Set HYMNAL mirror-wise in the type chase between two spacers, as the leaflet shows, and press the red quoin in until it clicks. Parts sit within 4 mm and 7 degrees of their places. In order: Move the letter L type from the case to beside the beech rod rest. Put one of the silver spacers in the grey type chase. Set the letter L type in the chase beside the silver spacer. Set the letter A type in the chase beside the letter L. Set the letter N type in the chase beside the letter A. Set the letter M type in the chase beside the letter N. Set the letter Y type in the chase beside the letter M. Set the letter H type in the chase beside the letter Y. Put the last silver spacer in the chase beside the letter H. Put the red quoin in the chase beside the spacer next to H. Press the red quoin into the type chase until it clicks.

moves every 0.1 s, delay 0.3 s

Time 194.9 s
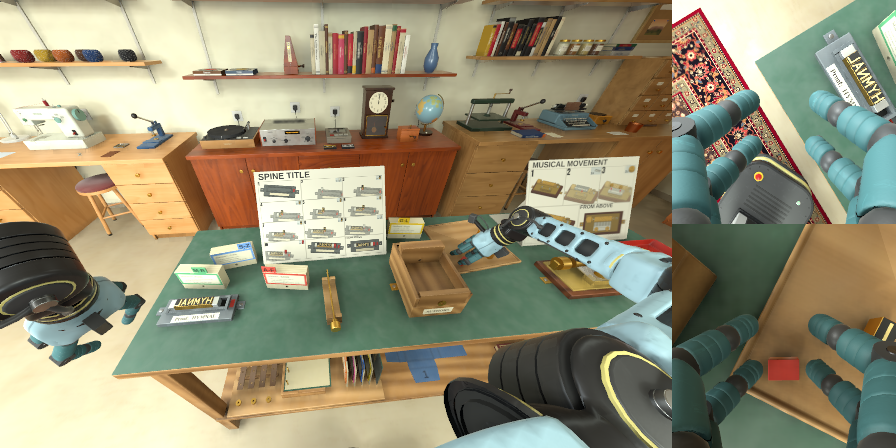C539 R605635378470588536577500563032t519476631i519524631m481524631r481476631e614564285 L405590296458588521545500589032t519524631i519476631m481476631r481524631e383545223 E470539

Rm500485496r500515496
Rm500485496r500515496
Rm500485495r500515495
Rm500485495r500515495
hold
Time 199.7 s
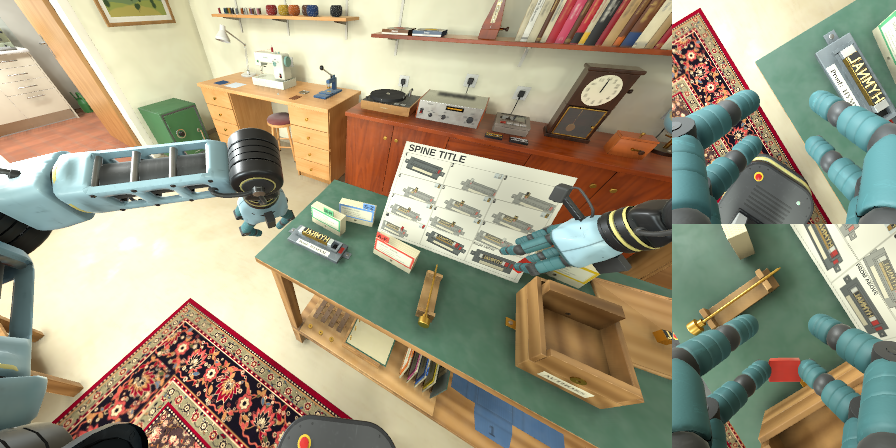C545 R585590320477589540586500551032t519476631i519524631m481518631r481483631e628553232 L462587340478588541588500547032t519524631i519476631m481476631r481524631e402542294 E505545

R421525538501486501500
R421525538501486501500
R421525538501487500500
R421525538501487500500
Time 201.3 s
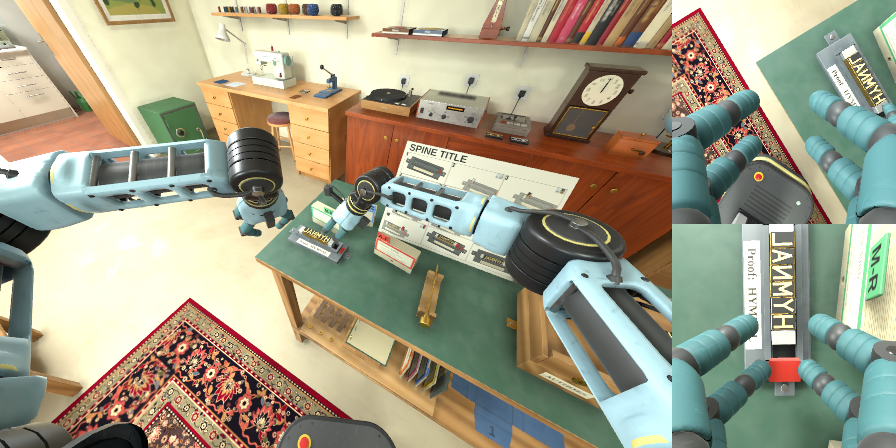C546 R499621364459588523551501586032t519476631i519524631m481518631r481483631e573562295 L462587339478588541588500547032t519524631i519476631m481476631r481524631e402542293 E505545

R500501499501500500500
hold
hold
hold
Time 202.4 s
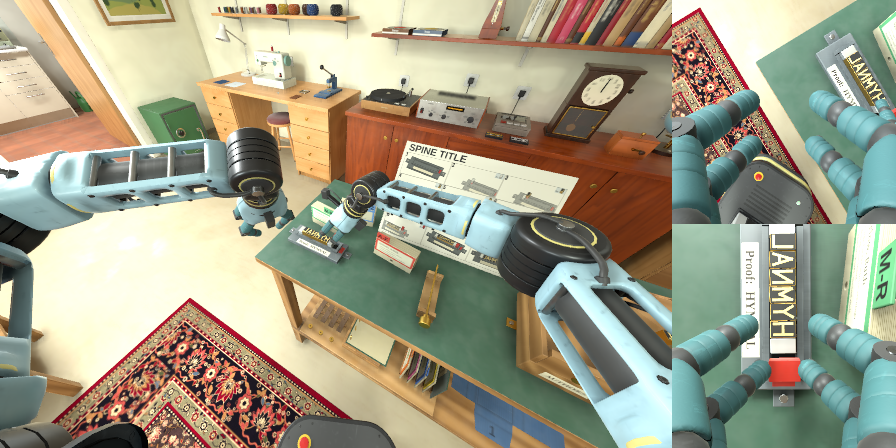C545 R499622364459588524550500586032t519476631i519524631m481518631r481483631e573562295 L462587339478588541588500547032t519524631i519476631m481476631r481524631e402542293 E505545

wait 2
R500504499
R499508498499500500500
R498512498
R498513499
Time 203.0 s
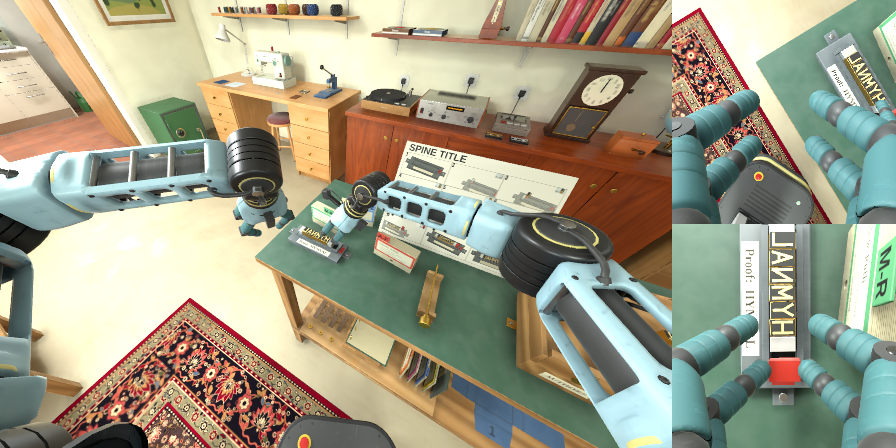C545 R499622364459588524550500586032t519476631i519524631m481518631r481483631e573562295 L462587339478588541588500547032t519524631i519476631m481476631r481524631e402542293 E505545

R498511500
R498509500
R499508500
R500508499
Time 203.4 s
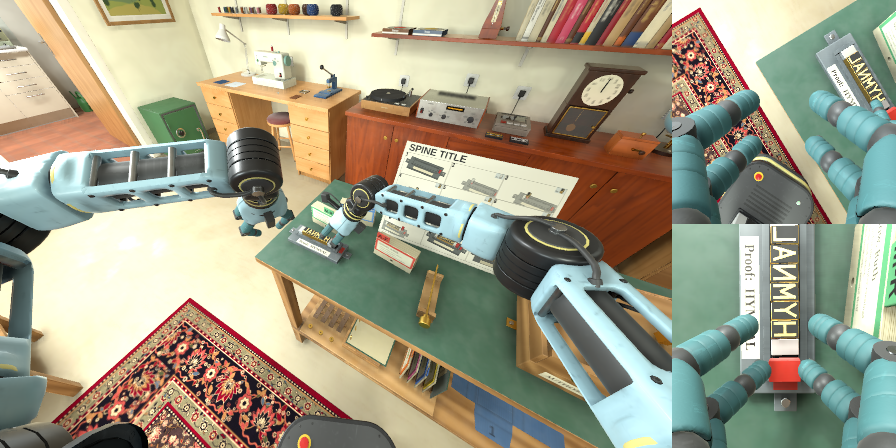C545 R498626364459588523550501586032t519476631i519524631m481518631r481483631e571564295 L462587339478588541588500547032t519524631i519476631m481476631r481524631e402542293 E505545

R501508498
R501507498
hold
hold
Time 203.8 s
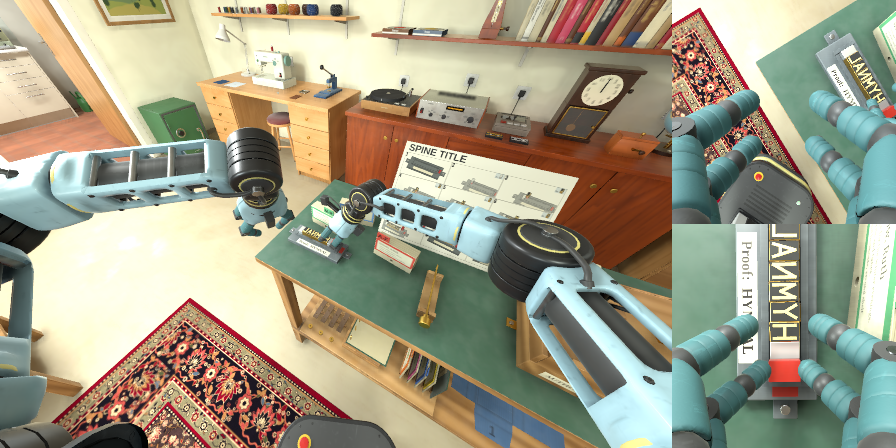C545 R498629364459588523550501586032t519476631i519524631m481518631r481483630e570566295 L462587339478588541588500547032t519524631i519476631m481476631r481524631e402542293 E505545

hold
hold
Rm500507500r500493500
Rm500509500r500491500
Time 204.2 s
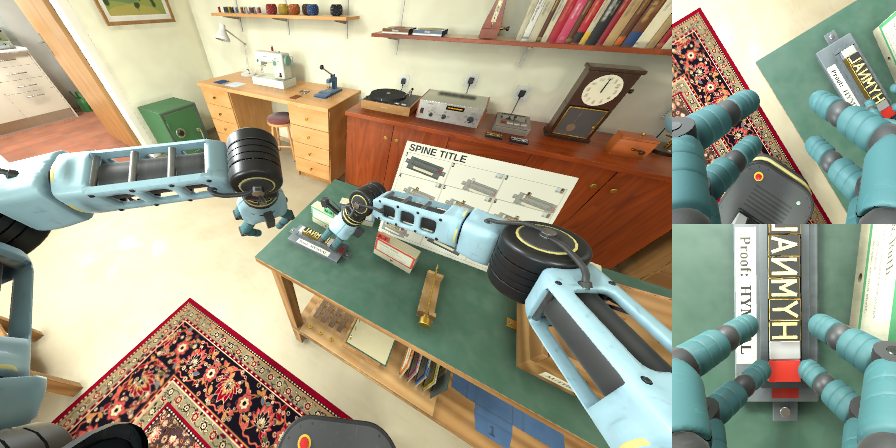C545 R498630364460588523550500586032t519476631i519524631m481518631r481483630e570566295 L462587339478588541588500547032t519524631i519476631m481476631r481524631e402542293 E505545

Rm500508499
Rm500506500r500494500
Rm500499500r500500501
Rr500502500
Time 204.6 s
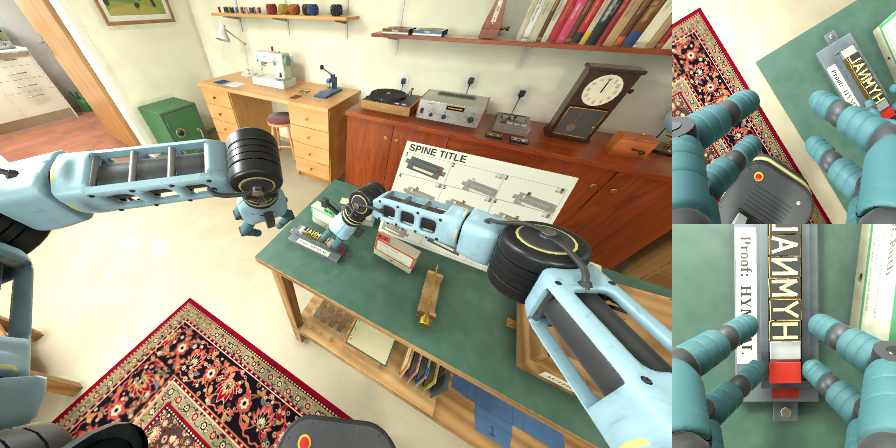C545 R498630364459588523550500586032t519476631i519524631m481524631r481476631e570566295 L462587339478588541588500547032t519524631i519476631m481476631r481524631e402542293 E505545

Rm500497500r500503500
Rm500498500r500502500
hold
hold
R500495498m500501500r500499500
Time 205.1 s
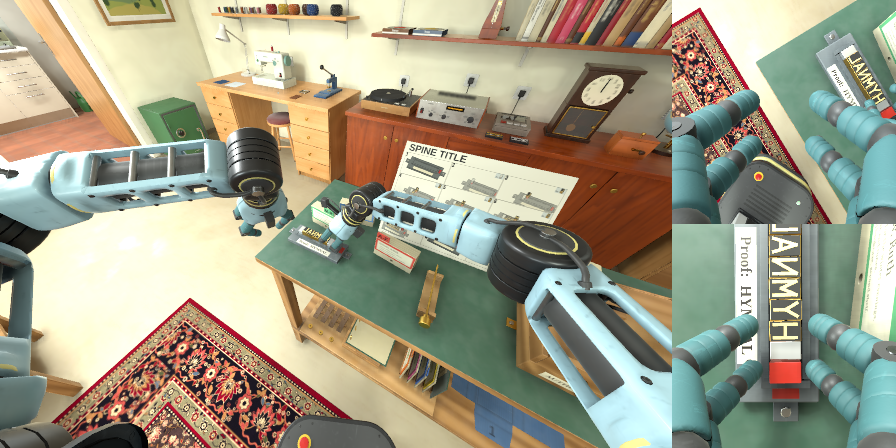C545 R498630364459588523550500586032t519476631i519524631m481523631r481477631e570566295 L462587339478588541588500547032t519524631i519476631m481476631r481524631e402542293 E505545

R500490497
R496487490
R493489483
R493496482
R495504486
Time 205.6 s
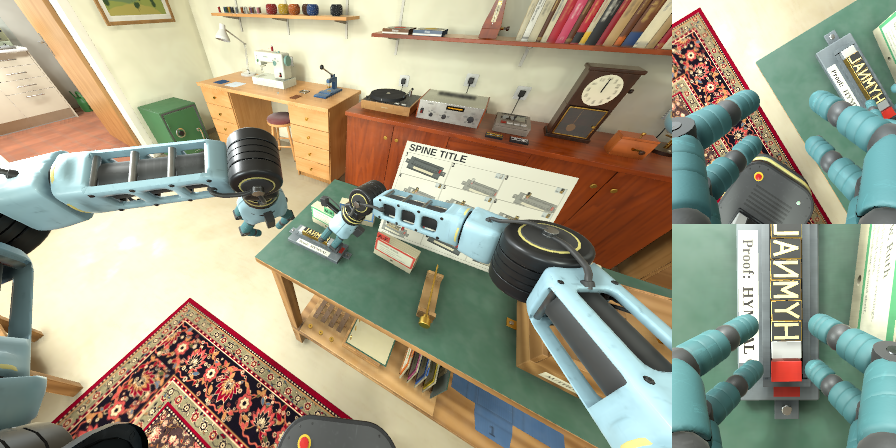C545 R497627363459588523551500586032t519476631i519524631m481524631r481476631e571565295 L462587339478588541588500547032t519524631i519476631m481476631r481524631e402542293 E505545

R497508492
R499509496
R500508498
R500509498
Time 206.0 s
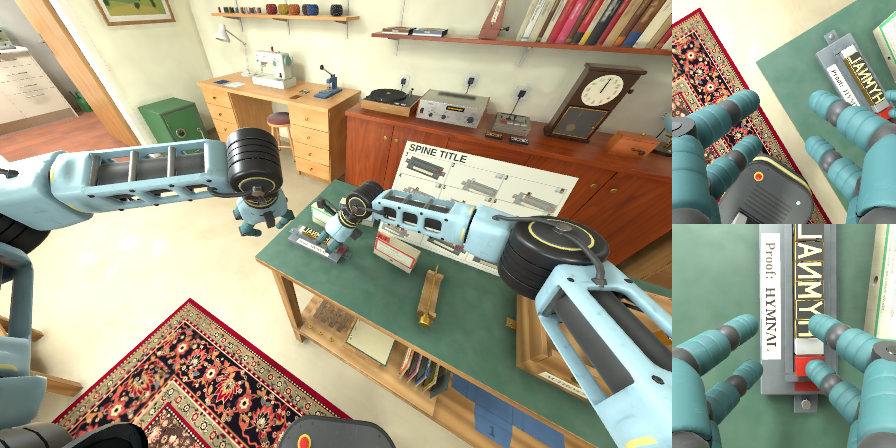C545 R495627359460588524551500586032t519476631i519524631m481524631r481476631e573564295 L462587339478588541588500547032t519524631i519476631m481476631r481524631e402542293 E505545

Rm500499501
hold
R500508499499501501500m500499502
hold
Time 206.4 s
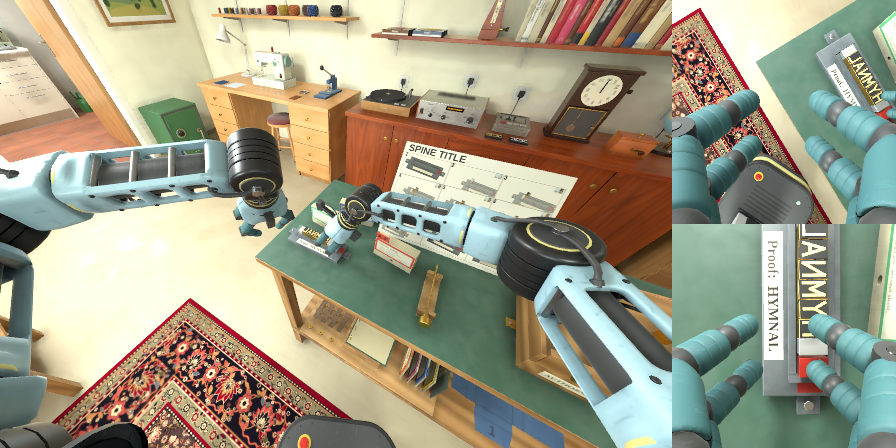C545 R495627359460588524550499586032t519476631i519524631m481525630r481476631e573564296 L462587340478588542588500547032t519524631i519476631m481476631r481524631e402542294 E505545

hold
R500508498
Rm500499502
R500504498t500488500i500512500m500513502r500488500
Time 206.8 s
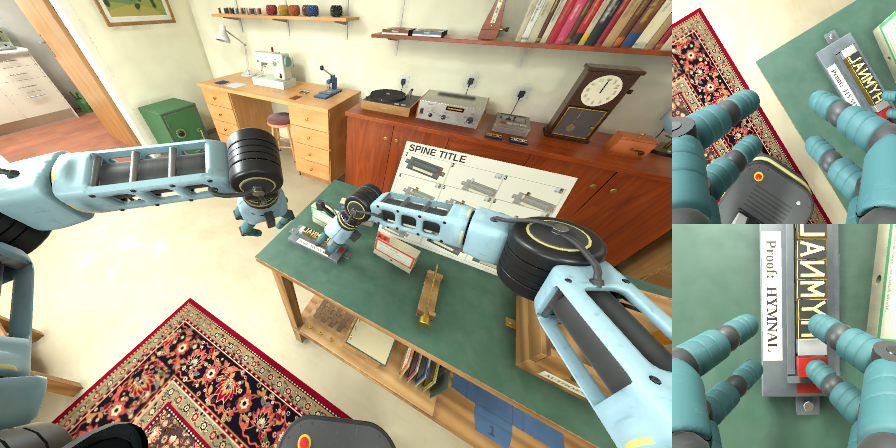C545 R495628360460588525551499586032t519476631i519524631m481524631r481476631e573564296 L462587340478588541588500547032t519524631i519476631m481476631r481524631e402542294 E505545

R500498498t500486500i500514500m500518502r500486500
R501486498t500488500m500520501
R504470498m500520500
R512456494m500508499
R524451487m500498499
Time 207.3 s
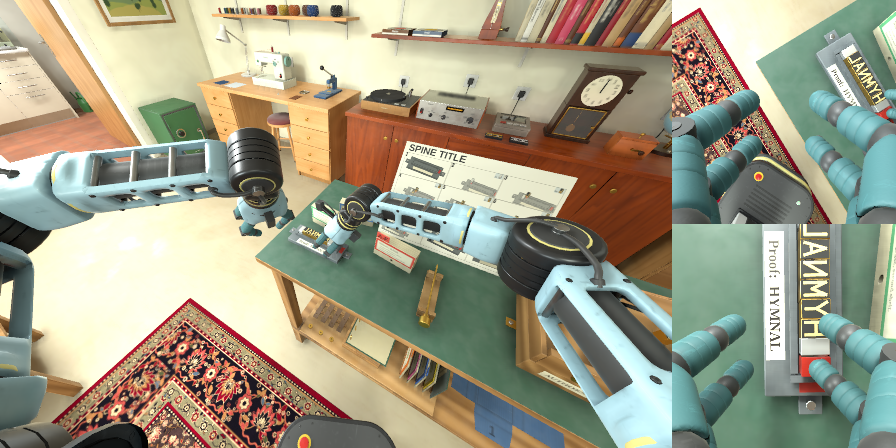C545 R495627359460588524551499586055t519463631i519535631m481535632r481465631e573563295 L462587340478588541588500547032t519524631i519476631m481476631r481524631e402542293 E505545

R538452480m500495499
R551455474m500495500
R559459470m500497500
R561462468e558481467
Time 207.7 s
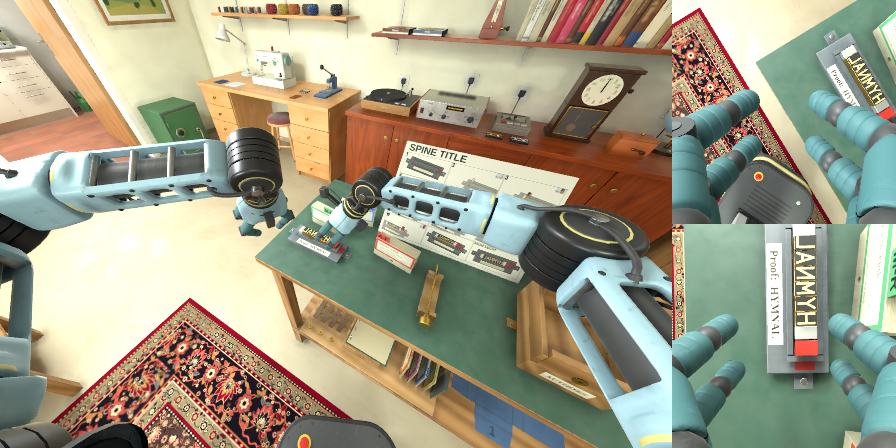C545 R501612356459588525551500586059t519462631i519538631m481541631r481462631e582556293 L462587339478588541588500547032t519524631i519476631m481476631r481524631e402542293 E505545

R555468471e548483468
R543475477
R528484484
R515492492
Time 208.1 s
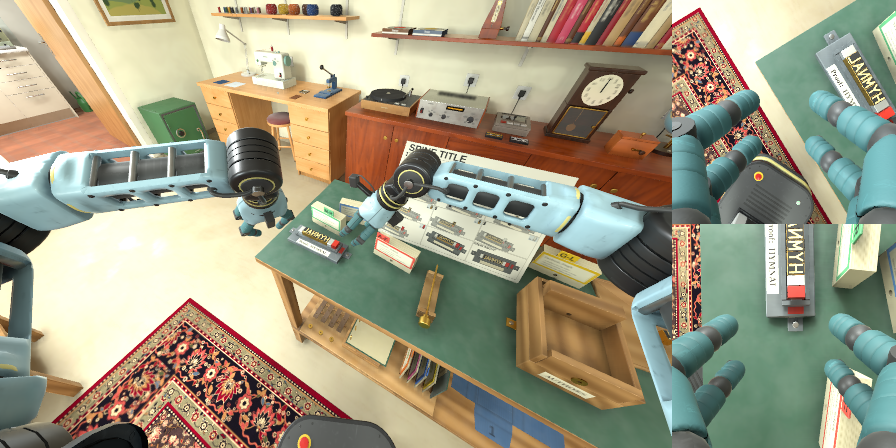C545 R519600347459588525552499586059t519462631i519538631m481539631r481462631e600551284 L462588339478588541588500547032t519524631i519476631m481476631r481524631e402542293 E505545

hold
hold
hold
hold
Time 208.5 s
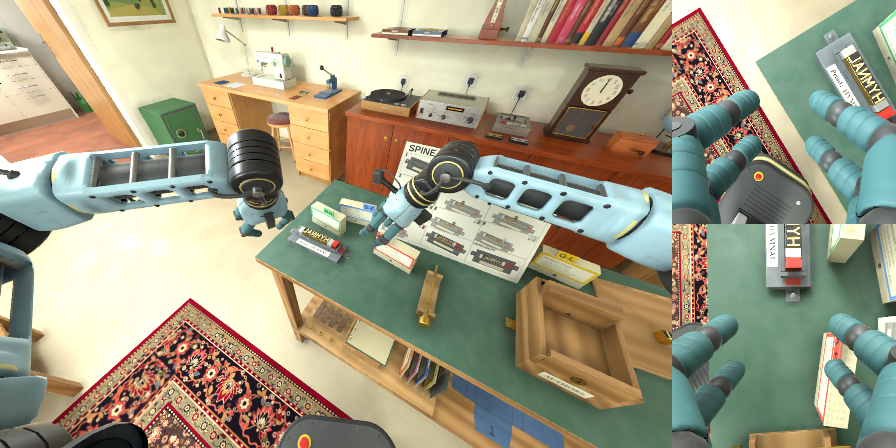C545 R526596343459588524551500586059t519462631i519538631m481538631r481462631e606549279 L462588340478588541588500547032t519524631i519476631m481476631r481524631e402542293 E505545

hold
hold
hold
hold
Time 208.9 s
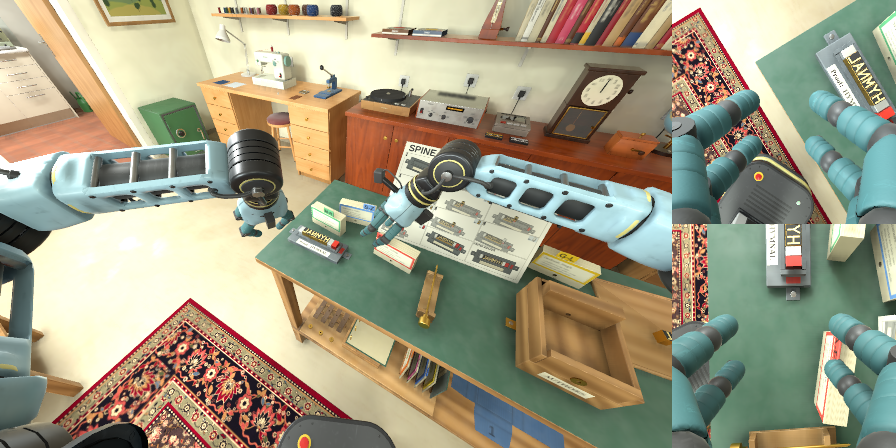C545 R526595343459588524551500586059t519462631i519538631m481538631r481462631e606549279 L462588339478588541588500547032t519524631i519476631m481476631r481524631e402542293 E505545

hold
hold
hold
hold
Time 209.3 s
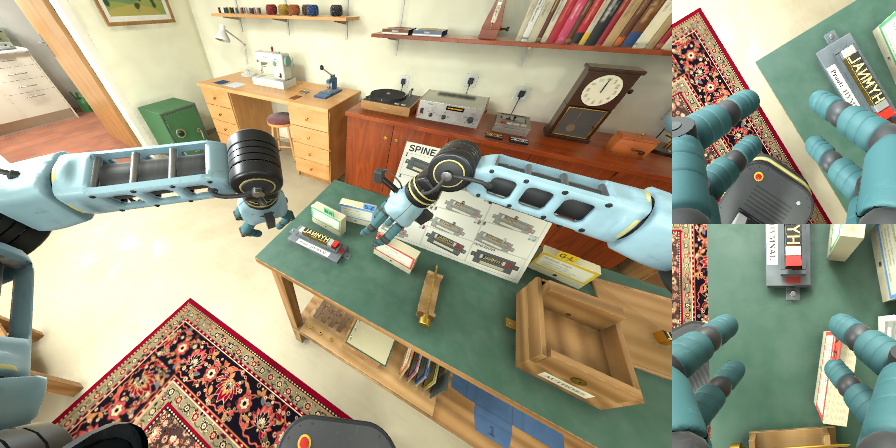C545 R526596343459588524551500586059t519462631i519538631m481538631r481462631e606549279 L462588339478588541588500547032t519524631i519476631m481476631r481524631e402542293 E505545

done
